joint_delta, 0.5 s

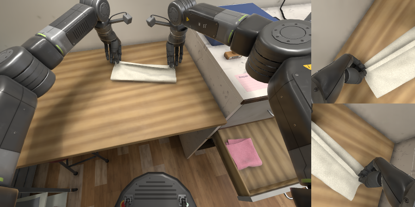R joints 104 8 -103 46 -83 76 -145, 639 -70 840, -46 -3 -89, 89 5 -46, 0, tips 15 41 125, 22 51 126, 4 49 125, -12 47 122, -28 49 110. L joints 93 18 -75 44 74 -86 20, 657 182 841, -46 3 -89, -88 8 46, 0, tips 18 -51 120, 21 -59 127, 4 -46 122, -12 -48 122, -27 -50 109. Torso joints 191. Base. Head 0 48. Camera 147 0 1261, 55 0 -84, 0 -100 0

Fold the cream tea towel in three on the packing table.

R485480501454503500475500t507546471i496472486m502488493r500500500l500500500 L498473498443497509471500t503470480i498530486m500504497r500500500 B500500500
